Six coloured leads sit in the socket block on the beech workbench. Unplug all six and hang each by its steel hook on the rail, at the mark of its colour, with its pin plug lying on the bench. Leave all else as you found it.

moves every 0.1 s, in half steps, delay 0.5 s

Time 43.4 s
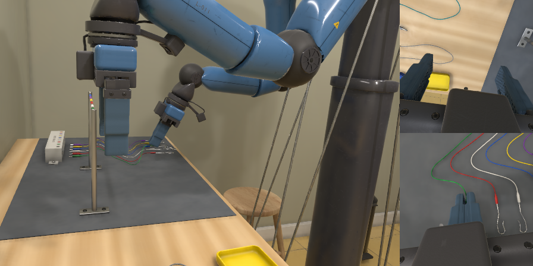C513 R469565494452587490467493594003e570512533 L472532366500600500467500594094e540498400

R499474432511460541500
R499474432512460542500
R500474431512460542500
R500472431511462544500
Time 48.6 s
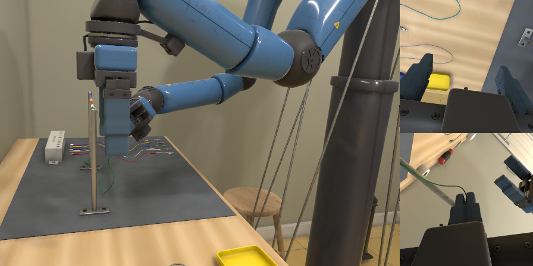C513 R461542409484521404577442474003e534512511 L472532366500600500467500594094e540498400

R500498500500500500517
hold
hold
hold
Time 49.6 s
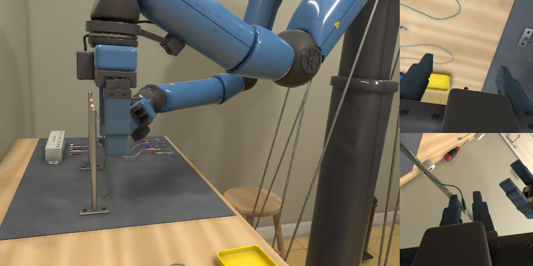C513 R460543409481523404579446472020e534512512 L472532366500600500467500594094e540498400

R515490562487518490500
R526484574477530481500
R529482583470542471500
R522492584470548465500
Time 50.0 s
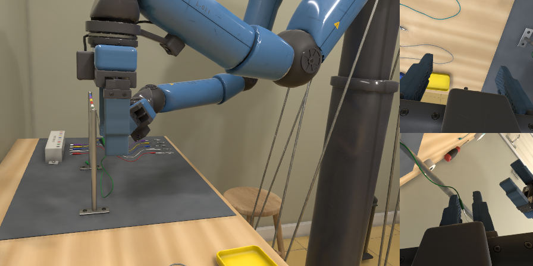C513 R460543411481523405579446471020e535513513 L472532366500600500467500594094e540498400

R509502578471548461500
R500510572471548458500
R493516571471548455500
R492518572471548455500
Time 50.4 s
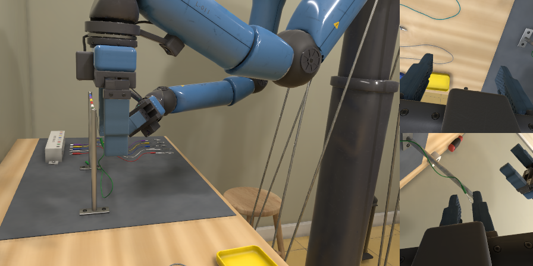C513 R463541423470516406570437467020e546515521 L472532366500600500467500594094e540498399

R493516574471546455500
R494518572472546454500
R494518572474546455500
R497518572474546455500
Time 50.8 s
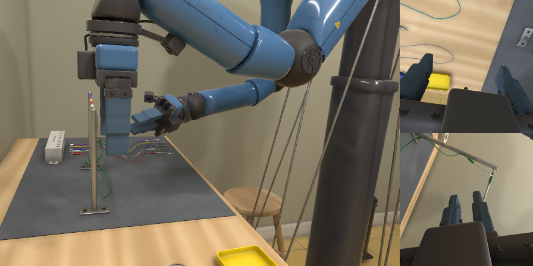C513 R465541441441510420535413464020e562514532 L472532366500600500467500594094e540498400

R499520571474546455500
R497520569474546455500
R499520568474546455500
R501520568474548455500
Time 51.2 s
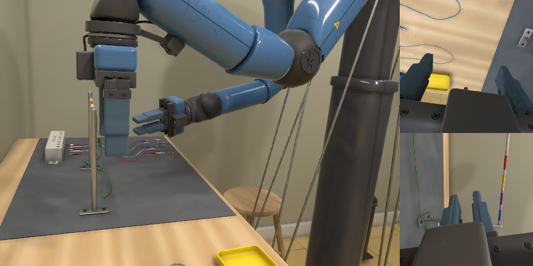C513 R464545456421519441491402480020e570512539 L472532366500600500467500594094e540498399

R503520566472548457500
R503520564472548457500
R506522561474548458500
R508524561474548458500
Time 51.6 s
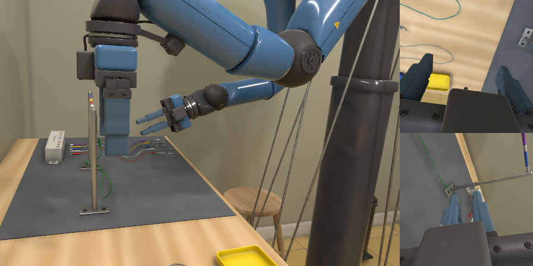C513 R463550472415539464456411508020e574510543 L472532366500600500467500594094e540498400

R511528558472548457500
R515534556474546455500
R518538553474544455500
R522544549475544457500
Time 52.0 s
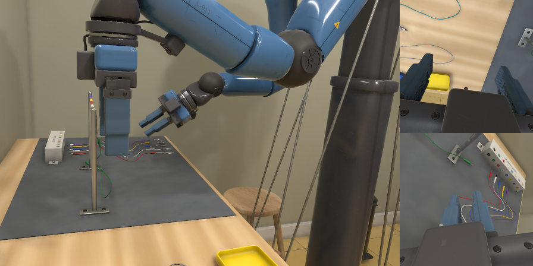C513 R464555488425564485438438549020e575510539 L472532366500600500467500594094e540498400

R525546543478540459500
R522538532484528468500
R516528521490518476500
R510514510495510487500
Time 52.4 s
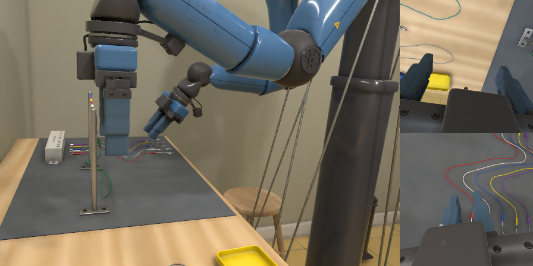C513 R466561499443582493444468577020e574511534 L472532366500600500467500594094e540498400

R503502503
hold
R500500500
hold
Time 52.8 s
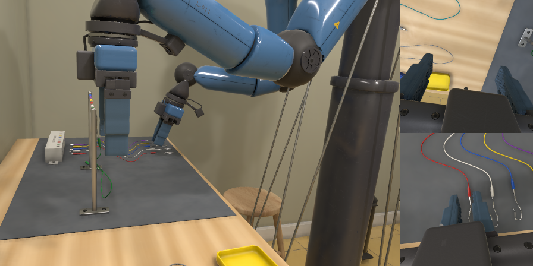C513 R471570509467594491463496593020e570513527 L472532366500600500467500594094e540498400

R490506496
R481510493
R476514493
R476518493500498500500
R483518495
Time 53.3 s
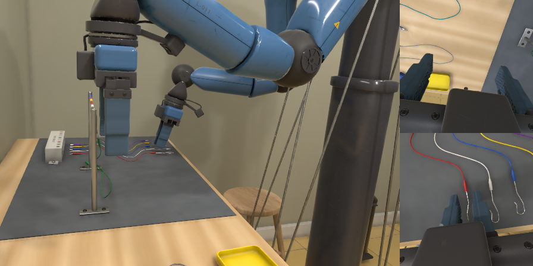C513 R473572510472595490467500595020e568513527 L472532366500600500467500594094e540498400

R493514496
R499506499
R500502500
hold
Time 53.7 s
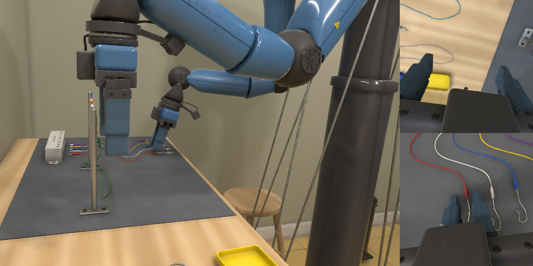C513 R468575509472595490467500595020e563514526 L472532366500600500467500594094e540498400

hold
R500502500500500500480
hold
hold
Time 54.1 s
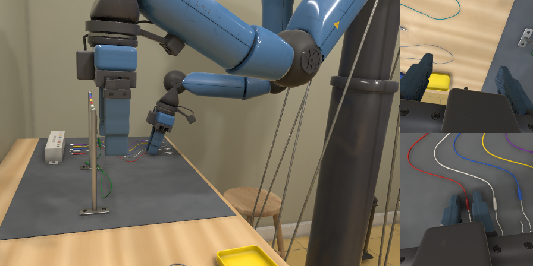C513 R467577508472595490467500594020e562514526 L472532366500600500467500594094e540498400

hold
hold
hold
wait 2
R499498501
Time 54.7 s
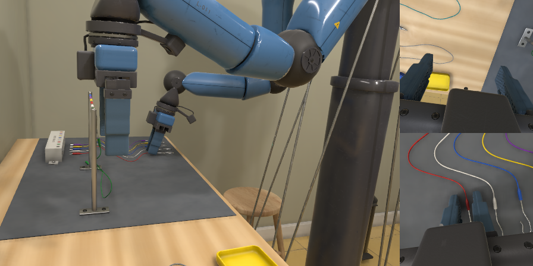C513 R467577508472595490467500594020e562514526 L472532366500600500467500594094e540498400

R496480496502498510500
R490458490503492520500
R488438480506484531500
R485428469509476542500
R486436456514470546500
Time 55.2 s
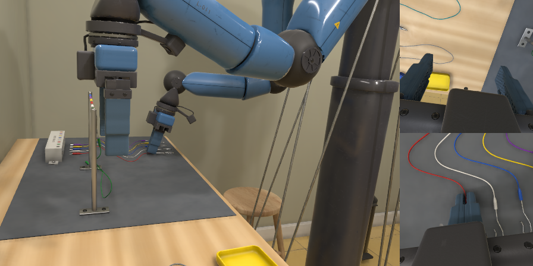C513 R467577508472595490467500594003e562514526 L472532366500600500467500594094e540498399

R488452449515464545500
R489466442516462544500
R490476438515460542500
R493480435516460541500
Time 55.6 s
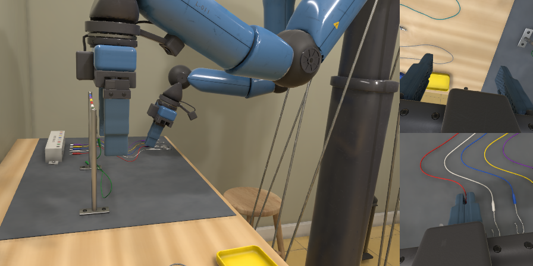C513 R464567505456589490460490591003e570513529 L472532366500600500467500594094e540498400

R494480434516460541500
R496480432515460542500
R497480431514460544500
R498480429514462544500
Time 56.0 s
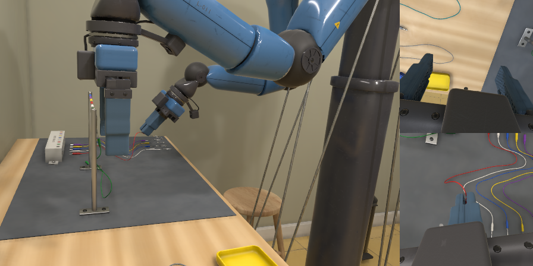C513 R462558495434574486446467577003e574511534 L472532366500600500467500594094e540498399

R498480429512462542500
R498480429512462542500
R498478426511462544500
R501478424509462545500
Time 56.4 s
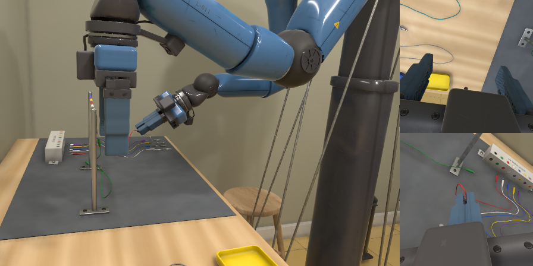C513 R461553480420553472441440554003e574510539 L472532366500600500467500594094e540498400

R503478422509462545500
R504480424509462545500
R507482423508462544500
R507482423507460542500
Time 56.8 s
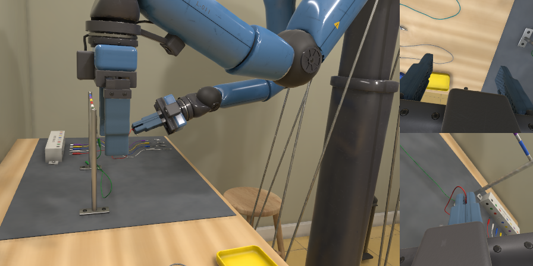C513 R460548463418527449454416529003e570512538 L472532366500600500467500594094e540498400

R505480425507460542500
R505482425505458541500
R504482429505458541500
R493482444505462535500
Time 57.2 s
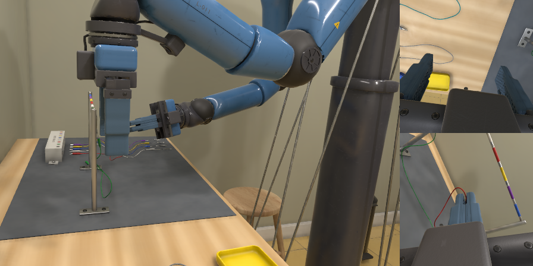C513 R461544448428507431477404514003e564513534 L472532366500600500467500594094e540498400

R479480464503466528500
R467482491502480516500
R461486512500492506500
R464490521
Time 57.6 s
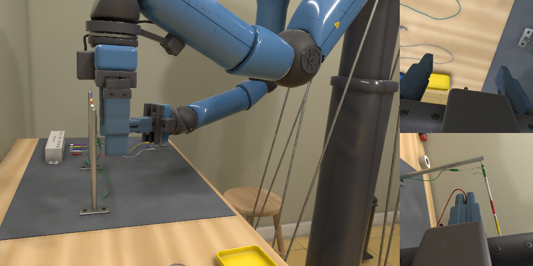C513 R463540431453491412506400507003e551515524 L472532366500600500467500594094e540498400

R469490520
R480494512
hold
hold
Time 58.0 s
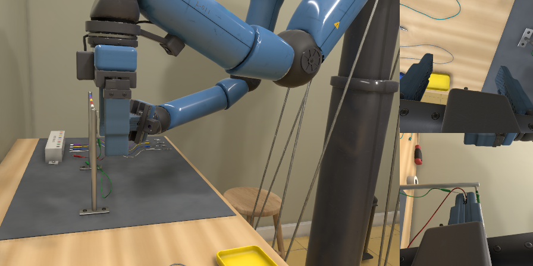C513 R459536423477485404525404509003e537513516 L472532366500600500467500594094e540498400

hold
hold
R501498501
hold
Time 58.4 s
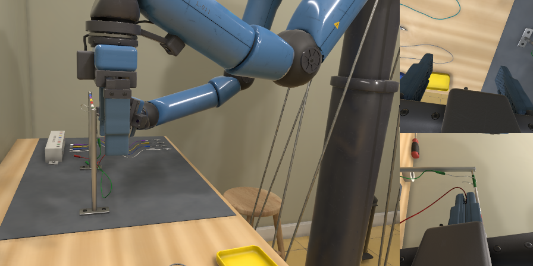C513 R453534426479485403525404509003e532512515 L472532366500600500467500594094e540498400

hold
hold
R501490501
R504482501
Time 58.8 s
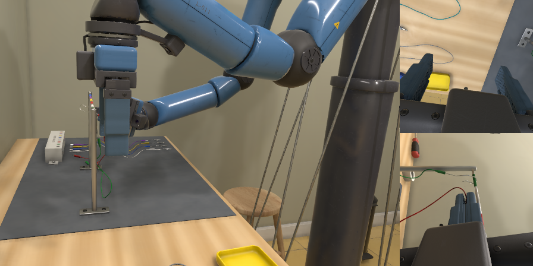C513 R453534426478485404525404509003e532512515 L472532366500600500467500594094e540498400

R508482497
R515488493
R518494490501500501500
R518498490503498503500
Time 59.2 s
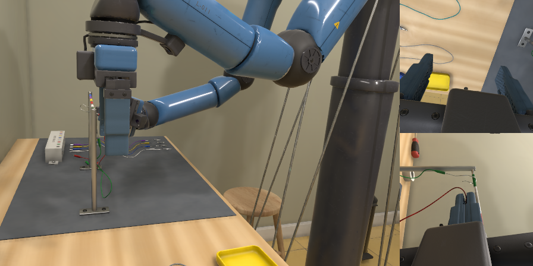C513 R453534426478485404525404509003e532512515 L472532366500600500467500594094e540498400

R514504494506494508500
R508510500510490515500
R504516504516490521500
R506518506519488526500
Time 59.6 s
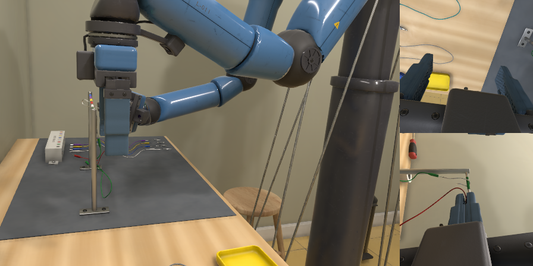C513 R454531426478485404525404509003e535513516 L472532366500600500467500594094e540498400

R503518506522490529500
R499518504522492529500
R496518504522496529500
R494518506520498531500
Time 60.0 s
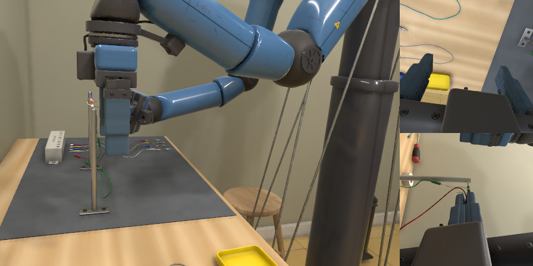C513 R458532425484490402533406505003e535513516 L472532366500600500467500594094e540498399

R493518507520500531500
R490516507520504531500
R489514506520506531500
R489512503518506528500
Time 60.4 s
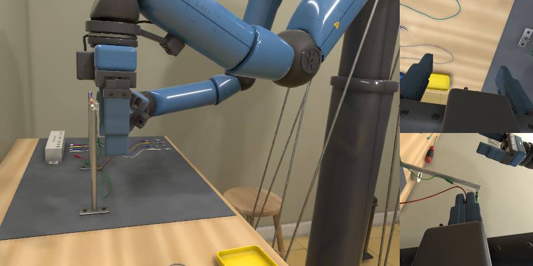C513 R458536426491501400551414495003e533513516 L472532366500600500467500594094e540498400

R490508502513506521500
R494506503509506514500
hold
R500500500
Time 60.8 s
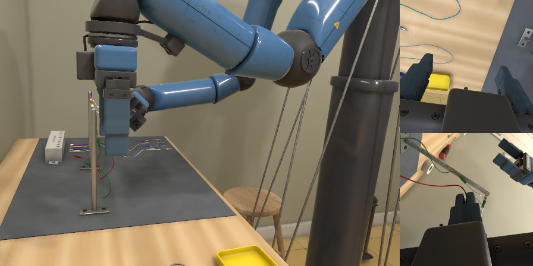C513 R456540427489514402569430482003e534513516 L472532366500600500467500594094e540498400

hold
hold
R500500500500500500517
hold
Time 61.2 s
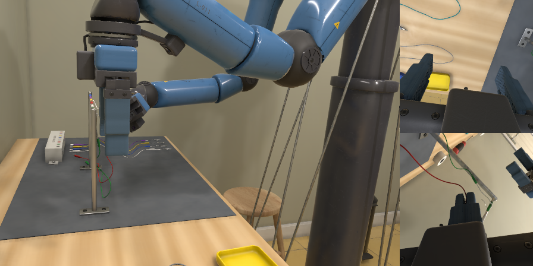C513 R454542428482522404579445472003e536513517 L472532366500600500467500594094e540498400

hold
hold
hold
hold
R499498510
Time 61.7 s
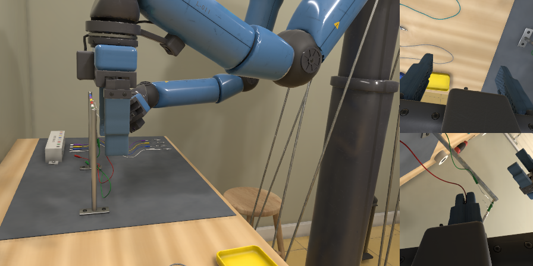C513 R454542428481522404579446472004e536513517 L472532366500600500467500594094e540498400

R498500523
R501498540497506500500
R508492555490516496500
R518488568483528489500
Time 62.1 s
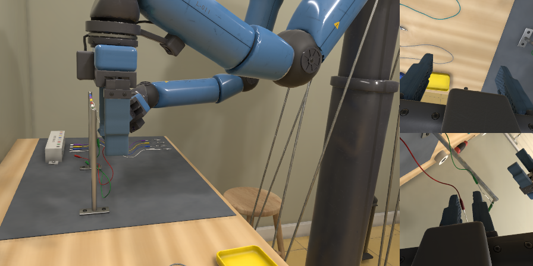C513 R454542428481522404579445472020e536513517 L472532366500600500467500594094e540498400

R526484577474542481500
R527486579468552475500
R519496573468554470500
R507506568468552464500
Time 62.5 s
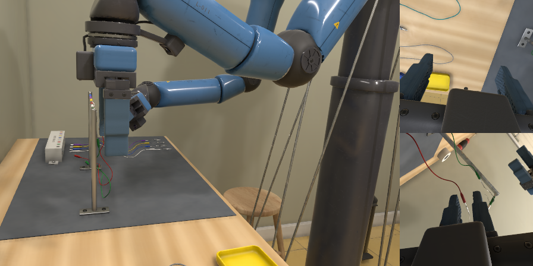C513 R454542436476520405576444469020e541514520 L472532366500600500467500594094e540498399

R499512565467550463500
R496516565468550461500
R496518565469548460500
R499518565469548460500
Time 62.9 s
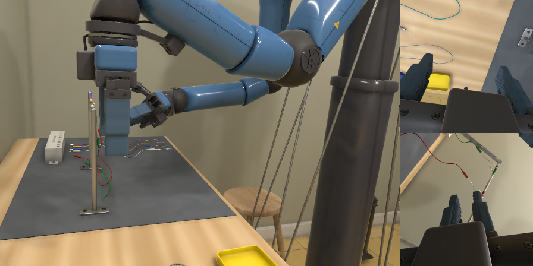C513 R459539451450509414556427460020e558514527 L472532366500600500467500594094e540498400

R500518566469548460500
R500520566471546458500
R501520565469546457500
R503522564469546457500
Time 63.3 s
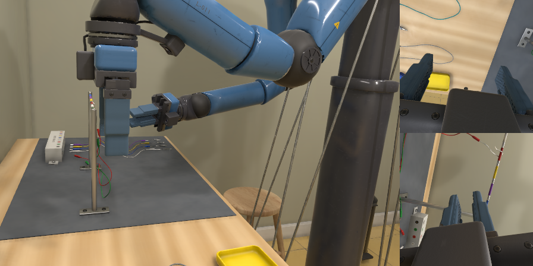C513 R459542465424510436516407467020e572512533 L472532366500600500467500594094e540498399

R503522564469546457500
R506520561469546457500
R508522558469546457500
R507522556471546458500
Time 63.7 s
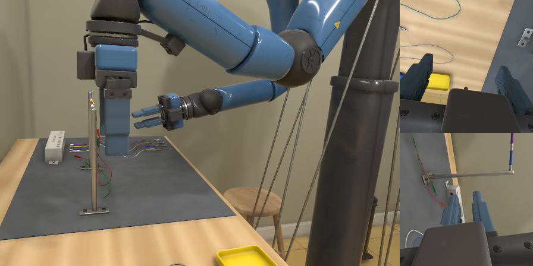C513 R459547480411525462477403490020e577510539 L472532366500600500467500594094e540498400

R508522555469546460500
R511526552468546458500
R514528552468544458500
R517532552469544457500
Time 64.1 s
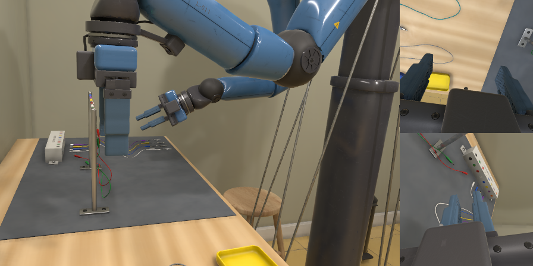C513 R460553495415551486447421530020e580509539 L472532366500600500467500594094e540498400

R519536549468544455500
R524542545469542457500
R526544542471538458500
R525542535475530462500
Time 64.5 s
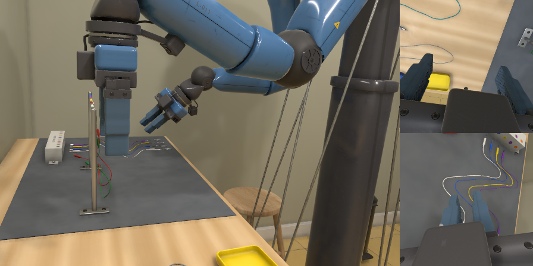C513 R462558505430572497442446561020e579510535 L472532366500600500467500594094e540498400

R519532524482522472500
R512520514491512483500
R506508506
R501502501500502497500
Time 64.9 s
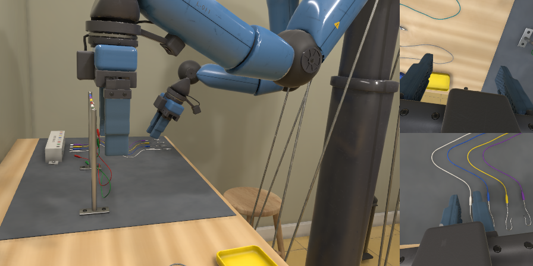C513 R468567516459591494456486589020e571513526 L472532366500600500467500594094e540498400

hold
R500498500
R496502499
R486508495
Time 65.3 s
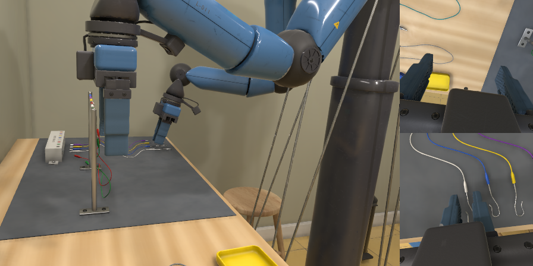C513 R470572520472595490465500594020e567513524 L472532366500600500467500594094e540498400

R477512492
R477516492
R479518493
R487516496
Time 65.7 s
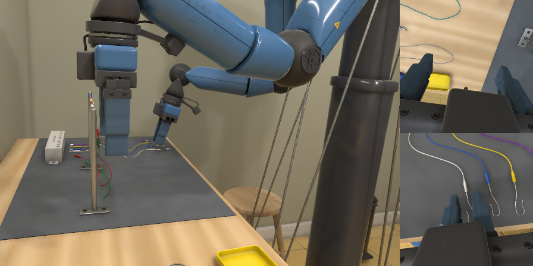C513 R470573520473596490466500594020e566514524 L472532366500600500467500594094e540498400

R496510499
R500504500
hold
hold
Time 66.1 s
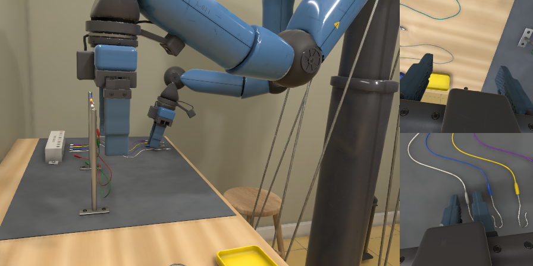C513 R466575518473596490466500594020e562514524 L472532366500600500467500594094e540498400

hold
R500500500500500500480
hold
hold
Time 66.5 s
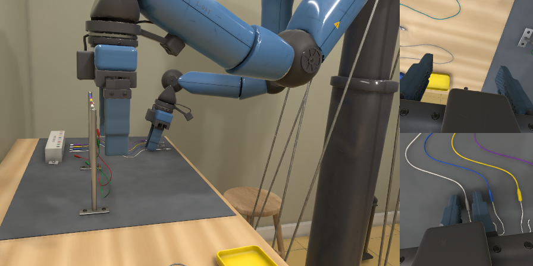C513 R464577518472596490466500594020e560514524 L472532366500600500467500594094e540498400

hold
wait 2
R497490497500498506500
R494470494505496515500
R491446486509490525500
